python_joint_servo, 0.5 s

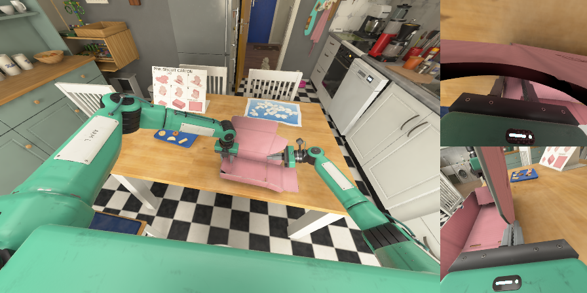R joints 30 36 -34 72 117 -67 92, 632 -204 58, 13 94 -32, 99 -14 0, 3. L joints 86 15 -114 84 89 -62 62, 592 21 53, 0 -4 -100, -14 -99 4, 38. Torso joints 655. Base. Head 6 49. Camera 127 5 684, 66 7 -75, 11 -99 0
right.servo_j([0.519, 0.630, -0.602, 1.258, 2.041, -1.164, 1.605])
right.gripper.move(0.003)
left.servo_j([1.500, 0.270, -1.993, 1.472, 1.556, -1.083, 1.079])
left.gripper.move(0.038)
torso.move(0.655)
base.move(0.000, 0.000, 0.000)
head.move(0.108, 0.848)

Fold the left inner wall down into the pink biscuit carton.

right.servo_j([0.519, 0.627, -0.599, 1.251, 2.048, -1.170, 1.601])
right.gripper.move(0.000)
left.servo_j([1.475, 0.255, -2.027, 1.440, 1.533, -1.090, 1.082])
left.gripper.move(0.008)
torso.move(0.654)
head.move(0.106, 0.847)
